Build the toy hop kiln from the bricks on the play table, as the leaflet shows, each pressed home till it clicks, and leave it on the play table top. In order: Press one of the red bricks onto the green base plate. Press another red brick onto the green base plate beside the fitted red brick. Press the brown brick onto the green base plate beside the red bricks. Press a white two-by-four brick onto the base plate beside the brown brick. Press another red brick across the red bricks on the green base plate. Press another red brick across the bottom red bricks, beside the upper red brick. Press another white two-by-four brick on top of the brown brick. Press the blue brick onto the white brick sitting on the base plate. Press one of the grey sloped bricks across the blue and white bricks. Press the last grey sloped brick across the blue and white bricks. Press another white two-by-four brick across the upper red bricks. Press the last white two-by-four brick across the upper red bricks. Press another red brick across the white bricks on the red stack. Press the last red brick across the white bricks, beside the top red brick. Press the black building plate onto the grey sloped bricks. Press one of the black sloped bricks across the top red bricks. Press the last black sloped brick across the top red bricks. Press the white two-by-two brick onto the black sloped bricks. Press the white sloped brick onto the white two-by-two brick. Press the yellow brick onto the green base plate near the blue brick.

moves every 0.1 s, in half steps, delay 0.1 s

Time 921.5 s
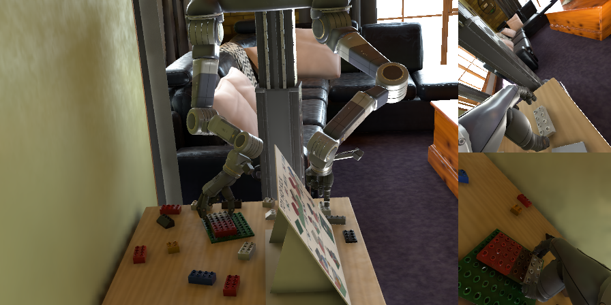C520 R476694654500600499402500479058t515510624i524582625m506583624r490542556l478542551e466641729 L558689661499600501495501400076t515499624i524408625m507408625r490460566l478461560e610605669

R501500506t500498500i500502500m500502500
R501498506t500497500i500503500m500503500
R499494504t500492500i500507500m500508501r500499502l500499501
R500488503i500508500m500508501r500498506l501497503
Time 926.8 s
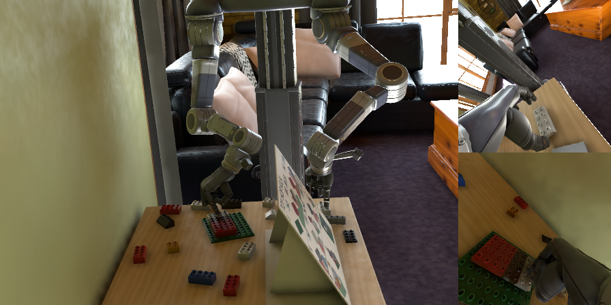C520 R475691655499600498402499480000t521544580i518543623m506543575r490540566l478539560e465641731 L558689661500600500495500400076t515499624i524408625m507408625r490460566l478461560e610605669

Ri498510503
Ri499509503
R506534502
R508536503i498509503
Ri498510504
hold
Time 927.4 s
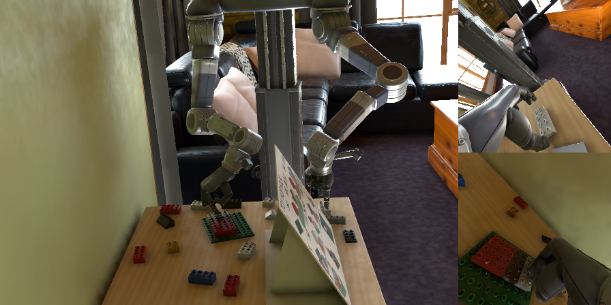C520 R475691655499600498402498480000t521544580i518544623m506543575r490540566l478539560e465641731 L558689661500600500495500400076t515499624i524408625m507408625r490460566l478461560e610605669

Ri498511504
Ri498514504
hold
Ri498512504
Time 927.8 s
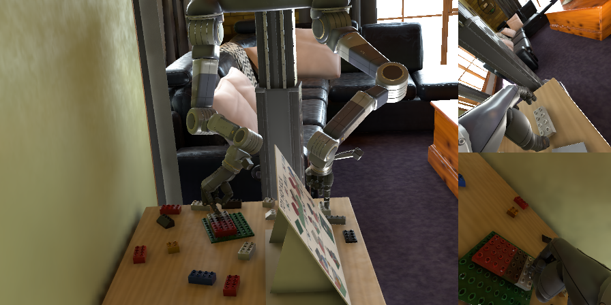C520 R475691655499600498402498480000t521544580i518544623m506543575r490540566l478539560e465641731 L558689661500600500495500400076t515499624i524408625m507408625r490460566l478461560e610605669

Ri498512504
hold
Ri498514504
hold
Ri498515504
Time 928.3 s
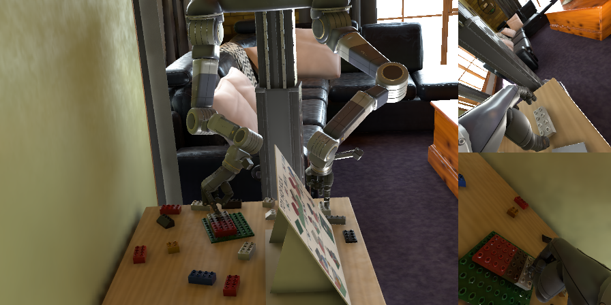C520 R475691655499600498402498480000t521544580i518544623m506543575r490540566l478539560e465641731 L558689661499600500495500400076t515499624i524408625m507408625r490460566l478461560e610605669

R506526502i498516504
R509514504
R509508504i498516503
R511502505
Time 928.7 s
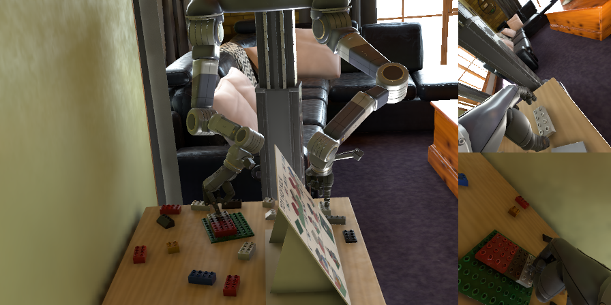C520 R477691655499600499402499479000t521544580i517549625m506543575r490540566l478539560e466641730 L558689661500600501495501400076t515499624i524408625m507408625r490460566l478461560e610605669

R510496507
R505490506
R502484504i499508501
R500480503i501494499
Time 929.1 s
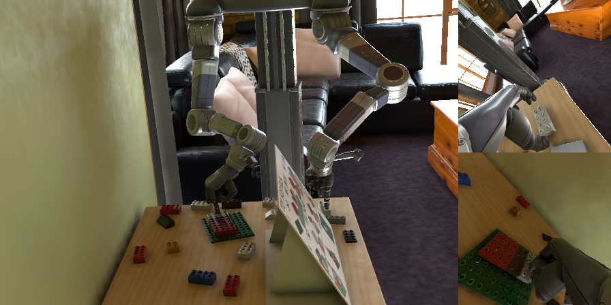C520 R478689656500600500402500479000t521544580i516557627m506543575r490540566l478539560e466641730 L558689661500600501495501400076t515499624i524408625m507408625r490460566l478461560e610605669

R494488505i501491498
R486496509500504500500i501492498
R463500523500510500500
R438502537498516499500
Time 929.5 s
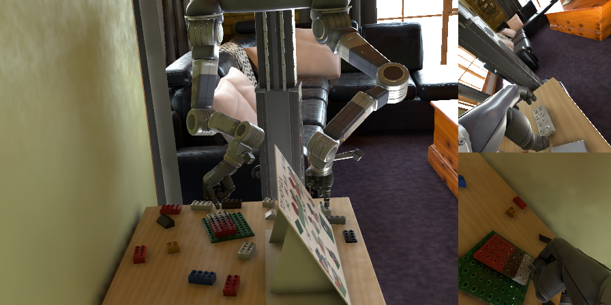C520 R476687657500600500402500481000t521544580i517549625m506543575r490540566l478539560e466641731 L558689661500600501495501400076t515499624i524408625m507408625r490460566l478461560e610605669

R415504549498520499500i500499500
R400504558500524500500
R395506562502526501500
R398506559499526502500
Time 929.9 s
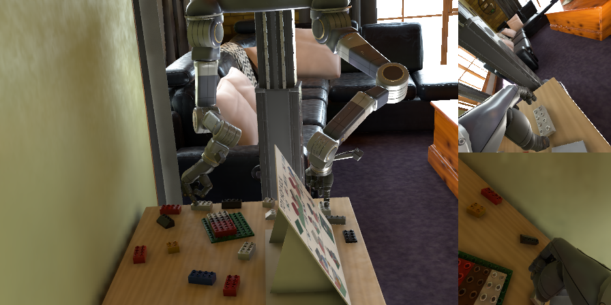C520 R457688669501600500400501498000t521544580i517548624m506543575r490540566l478539560e469643745 L558689661500600501495501400076t515499624i524408625m507408625r490460566l478461560e610605669

R411506551499522502500
R428504541502518501500
R456502527502512501500
R479502515
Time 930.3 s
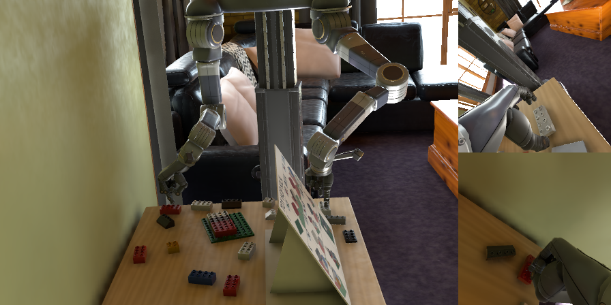C520 R440689678501600500401501512000t521544580i517548624m506543575r490540566l478539560e474643753 L558689661500600501495501400076t515499624i524408625m507408625r490460566l478461560e610605669

R492500507499502502500
hold
R500500500
hold
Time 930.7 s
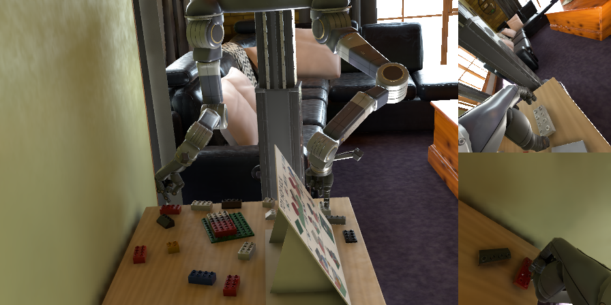C520 R437689680500600500401500515000t521544580i517548624m506543575r490540566l478539560e475643754 L558689661500600501495501400076t515499624i524408625m507408625r490460566l478461560e610605669

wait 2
Rt500500502i500503501
Rt499499515i499517504m499501511
Rt497483537i500538504m498513533
Rt495455540i504545500m499544546l501500500
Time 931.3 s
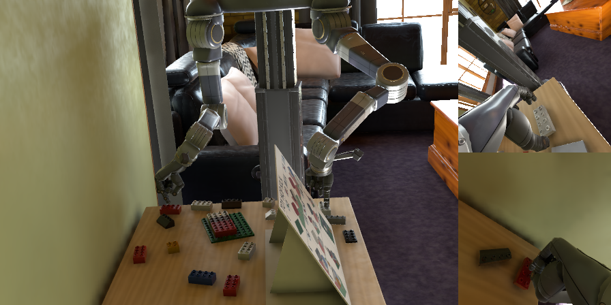C520 R437689679500600500401500515000t521544585i517554626m506543578r490540566l478539560e475643754 L558689661500600501495501400076t515499624i524408625m507408625r490460566l478461560e610605669

Rt496450524i506536496m501557535
Rt498463505i506522495m502546514
Rt499483498m502523502
hold
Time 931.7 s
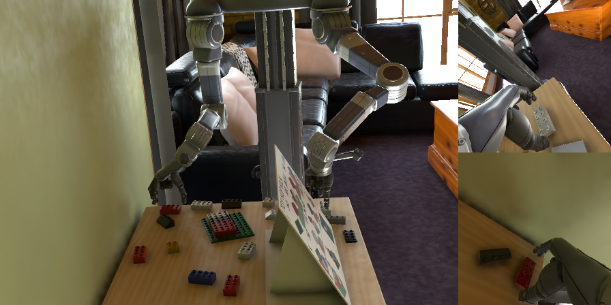C520 R437689679500600500401500515088t516495624i522598627m506598626r490540566l478539560e475643754 L558689661500600501495501400076t515499624i524408625m507408625r490460566l478461560e610605669

Rt500497499
hold
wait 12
Rt500504502i501501500m500499500
Rt500511502i501493500m500491500
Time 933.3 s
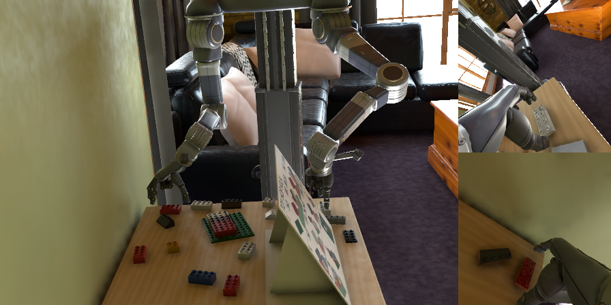C520 R437689679500600500401500515096t515488623i523601626m507606626r490540566l478539560e475643754 L558689661500600501495501400076t515499624i524408625m507408625r490460566l478461560e610605669

R502500501i500491500m500489500
R502502501i500496499m500490499
R502508501500502500500t500504499i500498499m500496499
R502512501t500502500i500499500
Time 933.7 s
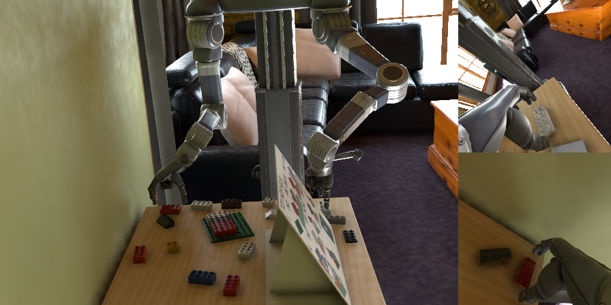C520 R437689679500600500401500515082t515498625i524593626m507596626r490540566l478539560e475643754 L558689661500600501495501400076t515499624i524408625m507408625r490460566l478461560e610605669

R502514501t500514501i500493501m500494500r500500498l501501498
R500516503t500501500i500499500m500499500r500501500l501500500
R499516502r500500501
R499514502t500499499i500499499m500496500r500500501l500500501
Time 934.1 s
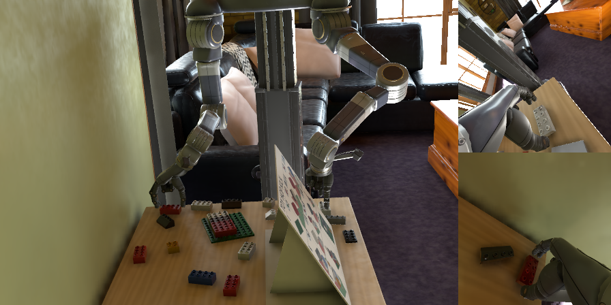C520 R437693679500600500401500516068t515507625i524589626m507590625r490540565l479539559e475643754 L558689661500600501495501400076t515499624i524408625m507408625r490460566l478461560e610605669

R499510502t500504500i500496500
Rt500505500i500495500m500495500
Rt500505500i500495500m500495500
Rt500504500i500495500m500495500
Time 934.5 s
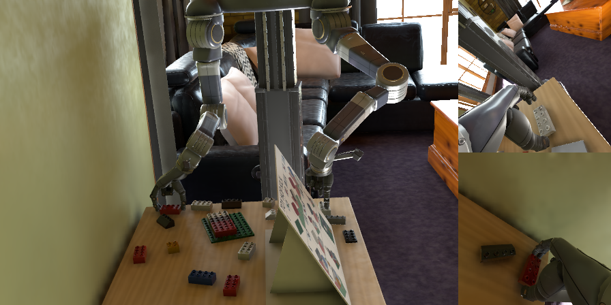C520 R437695679500600500401500516065t515507624i524587625m506587625r490540566l479539560e475643754 L558689661500600501495501400076t515499624i524408625m507408625r490460566l478461560e610605669

Rt500499500i500495500m500495500
Rt500506500i500497500m500498500
Rt501521498i499492500m500493499r500500497l500500498
Rt502535494i499487499m499487497l501500497
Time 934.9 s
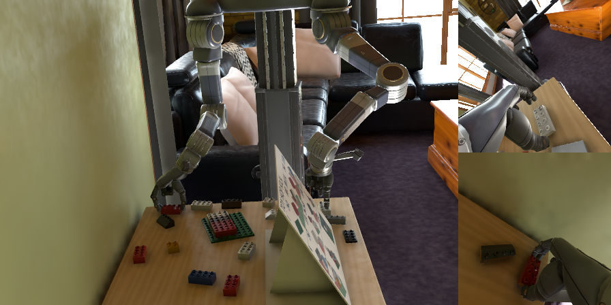C520 R437695679500600500401500516061t515507624i524583625m506583625r490540566l479539560e475643754 L558689661500600501495501400076t515499624i524408625m507408625r490460566l478461560e610605669

Rt502536493i499484498m499484497r500500497
Rt502536492i499481497m499482496r500500497l501501497
R503492500500496500500r500500497
R509482494500490500500m500482496r500500497l500500498
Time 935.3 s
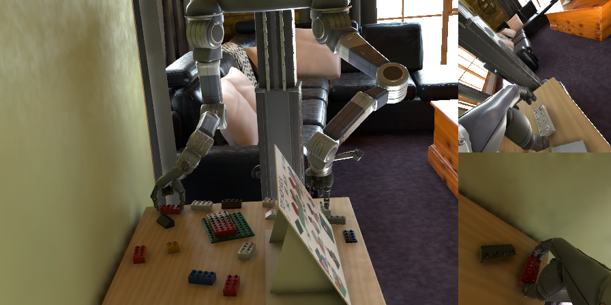C520 R437695679500600500401500516058t515511624i524583625m506583625r490540562l479540556e475643754 L558689661500600501495501400076t515499624i524408625m507408625r490460566l478461560e610605669

R522464484500476500500r500500497l500500498
R533446472500462500500
R544448460500448500500r500501497l500501498
R553460455500436500500
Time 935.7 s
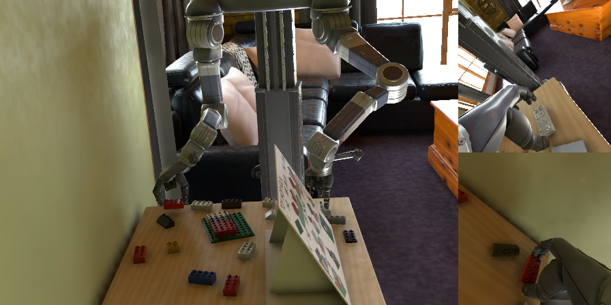C520 R441687675500600500400500498058t515510625i524583625m507583625r490540559l479540553e475643755 L558689661500600501495501400076t515499624i524408625m507408625r490460566l478461560e610605669

R555478451500432500500
R557492450500432500500t503536492r500501499l500501499
R557498450500432500500
R557500450498432499500
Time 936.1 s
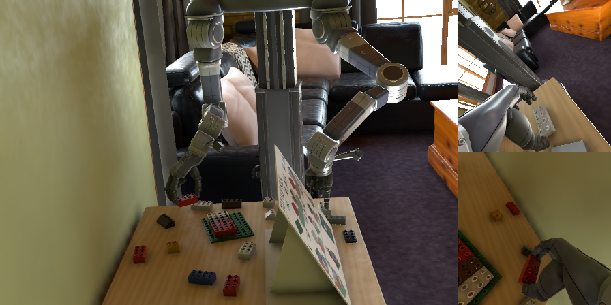C520 R452682666500600500410500456058t515510625i524583625m507583625r490541557l478541552e476643756 L558689661500600501495501400076t515499624i524408625m507408625r490460566l478461560e610605669

R555500451498432499500r499502499
R555500451500432500500
R557498450500432500500
R554498450500434497500
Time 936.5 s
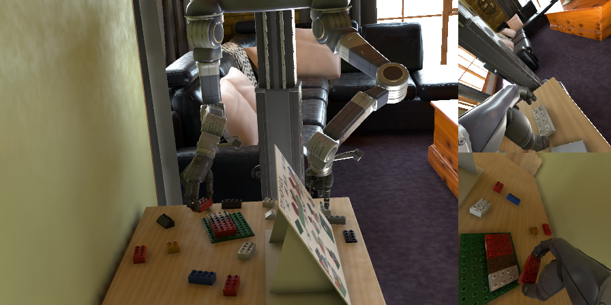C520 R466682653499600501450500413058t515510625i524583625m507583625r490543556l478542551e474643753 L558689661500600501495501400076t515499624i524408625m507408625r490460566l478461560e610605669

R551500453500436497500
R549500457498440499500e464496454
R542500463498450499500
R531502471500460500500
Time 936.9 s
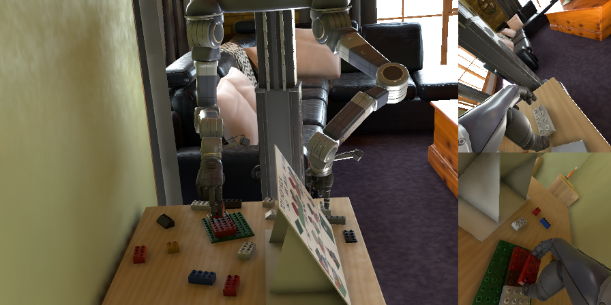C520 R479682642500600500498500400058t515510625i524583625m507583625r490543556l478542551e468643744 L558689661500600501495501400076t515499624i524408625m507408625r490460566l478461560e610605669

R524506481501470498500
R514512488500482497500
R506516495498490499500
R502514501
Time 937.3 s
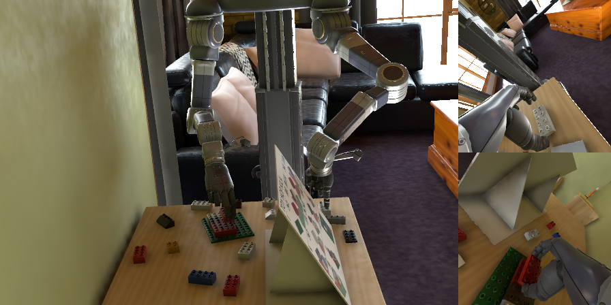C520 R484683637500600501521500402058t515510625i524583625m507583625r490543556l478542551e463642738 L558689661500600501495501400076t515499624i524408625m507408625r490460566l478461560e610605669

R499508502
hold
hold
hold
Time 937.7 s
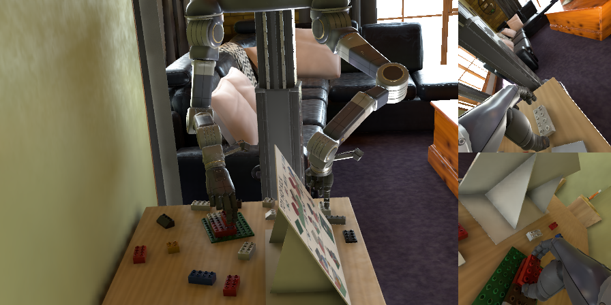C520 R484686636500600500523500403058t515510625i524583625m507583625r490543556l478542551e463642738 L558689661500600501495501400076t515499624i524408625m507408625r490460566l478461560e610605669

hold
Rt504536492
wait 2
R500504503
R502510501500502500500
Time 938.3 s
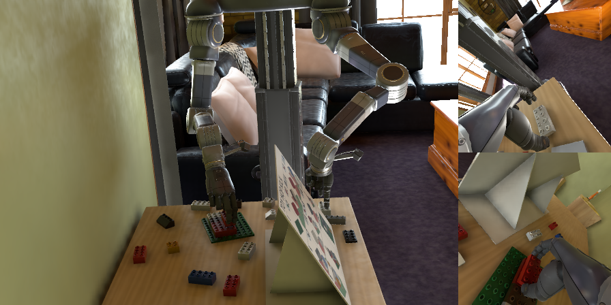C520 R484686636500600500523500403058t516510625i524583625m507583625r490543556l478542551e463642738 L558689661500600501495501400076t515499624i524408625m507408625r490460566l478461560e610605669

R502510501
hold
R499502504
hold
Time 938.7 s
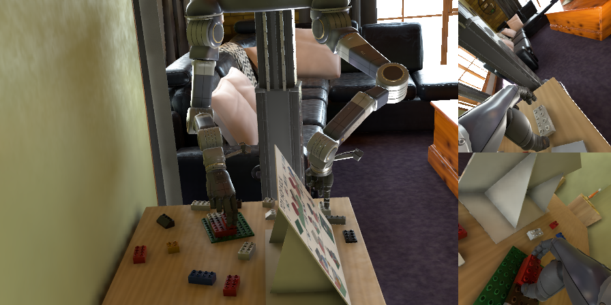C520 R484687636500600500522500402058t516510625i524583625m507583625r490543556l478542551e463642738 L558689661500600501495501400076t515499624i524408625m507408625r490460566l478461560e610605669

R499506502
R499510502
R499518502
R499526502
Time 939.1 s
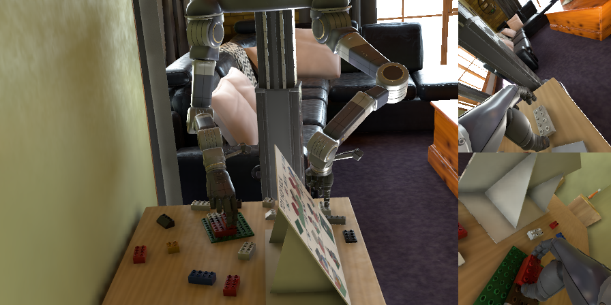C520 R484688636500600500522500402057t516510625i524582625m507582625r490543556l478542551e463642738 L558689661500600501495501400076t515499624i524408625m507408625r490460566l478461560e610605669

R499532502t501537492
R499534504
R499532504
R498528506
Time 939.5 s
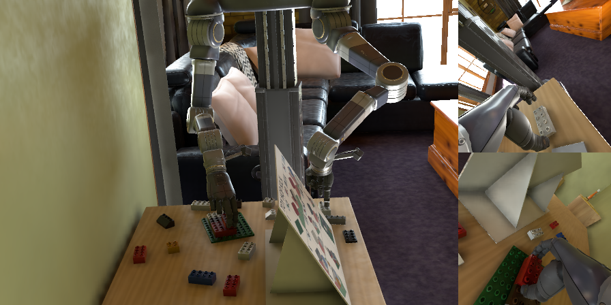C520 R485689636500600499522499402057t516508624i524581625m507581624r490543556l478542551e463642737 L558689661499600501495501400076t515499624i524408625m507408625r490460566l478461560e610605669

hold
hold
hold
R498516506
R498506506
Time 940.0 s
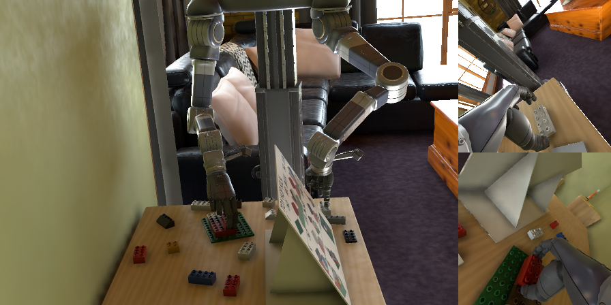C520 R485689636500600499522499402057t516508624i524581625m507581624r490543556l478542551e463642738 L558689661500600501495501400076t515499624i524408625m507408625r490460566l478461560e610605669

R499496504
R499488504
R499482504
R498484503
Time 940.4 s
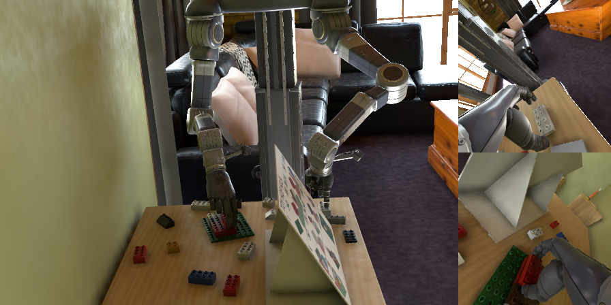C520 R484688636500600500522500402058t515509624i524581625m507581625r490543556l478542551e463642738 L558689660500600501495501400076t515499624i524408625m507408625r490460566l478461560e610605669

R499492502
hold
hold
hold
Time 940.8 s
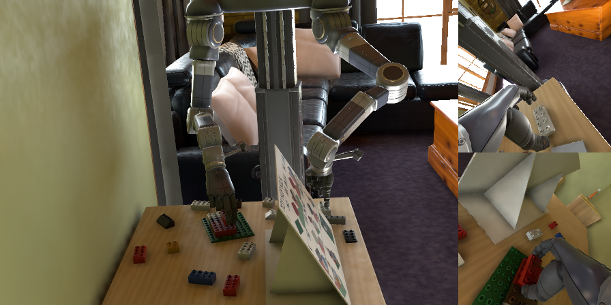C520 R484686636500600500522500402058t515509624i524581625m507581625r490543556l478542551e463642738 L558689661500600501495501400076t515499624i524408625m507408625r490460566l478461560e610605669

Rt504538492
hold
hold
R500508503
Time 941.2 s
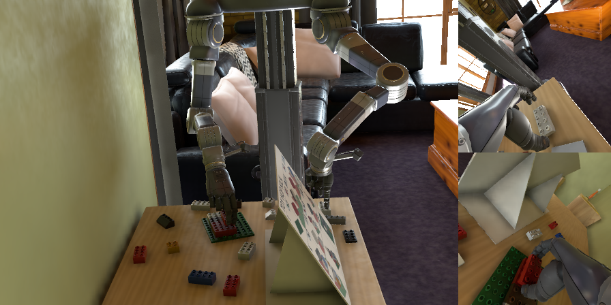C520 R484686636500600500522500402058t516509624i524581625m507581625r490543556l478542551e463642738 L558689661500600501495501400076t515499624i524408625m507408625r490460566l478461560e610605669

R502514501499500502500
R502512501
R500506503
hold
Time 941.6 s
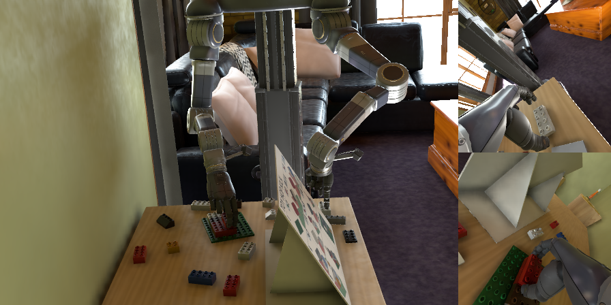C520 R485689636499600500522500402058t516509624i524581625m507581625r490543556l478542551e464642738 L558689661500600501495501400076t515499624i524408625m507408625r490460566l478461560e610605669

R498502503
R499506502
R499510502
R499516502
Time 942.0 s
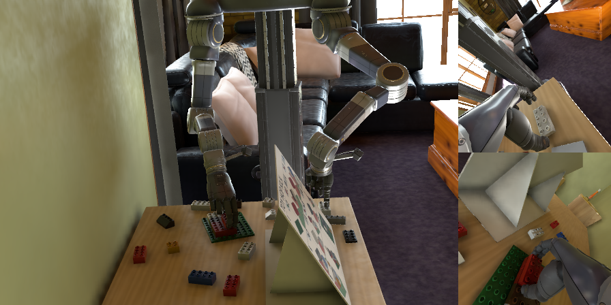C520 R484689636499600500522500402058t516509624i524581625m507581625r490543556l478542551e464642738 L558689661500600501495501400076t515499624i524408625m507408625r490460566l478461560e610605669

R499524502
R499530502
R500534503t502538492
R499534504
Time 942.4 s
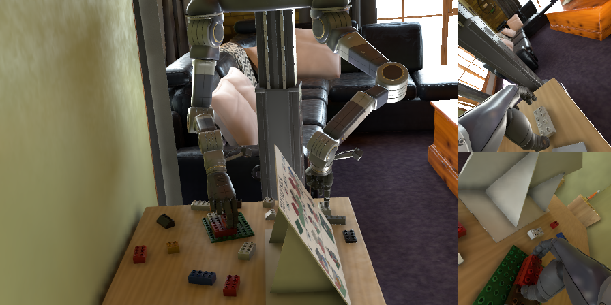C520 R485690636499600499522499402058t515508624i524580625m507580624r490543556l478542551e463642737 L558689661499600500495500400076t515499624i524408625m507408625r490460566l478461560e610605669

hold
R498534506
hold
R498534506
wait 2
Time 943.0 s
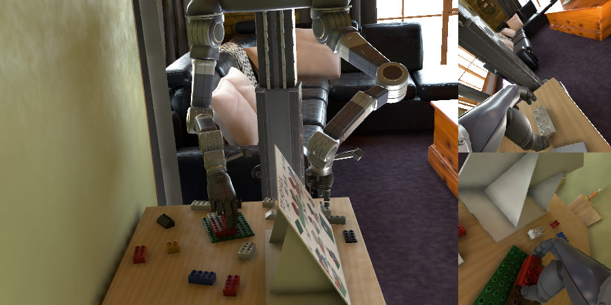C520 R485690636499600500522500402058t515507624i524580625m507580624r490543556l478542551e463642737 L558689661499600501495501400076t515499624i524408625m507408625r490460566l478461560e610605669

R498536506
R498538506
R498540506
R498542506
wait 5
R498528506t501521499i499493500m500493499
